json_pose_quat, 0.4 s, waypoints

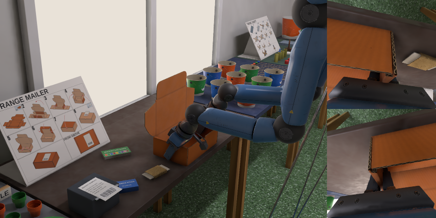R 523 21 802, 50 0 -86, 0 100 0, 13. L 525 256 785, 48 0 -87, 0 100 0, 13. Base. Camera -217 1376 1513, 53 -76 -37, -82 -57 1
{"right": {"position": [0.523, 0.021, 0.802], "rotation": [0.260, 0.001, 0.966, 0.000], "gripper": 0.013}, "left": {"position": [0.525, 0.256, 0.785], "rotation": [0.250, 0.001, 0.968, -0.001], "gripper": 0.013}, "base": [0.000, 0.000, 0.000]}

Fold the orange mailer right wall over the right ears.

{"right": {"position": [0.525, 0.020, 0.799], "rotation": [0.257, 0.001, 0.967, 0.000], "gripper": 0.009}, "left": {"position": [0.525, 0.256, 0.783], "rotation": [0.259, 0.003, 0.966, 0.002], "gripper": 0.004}}
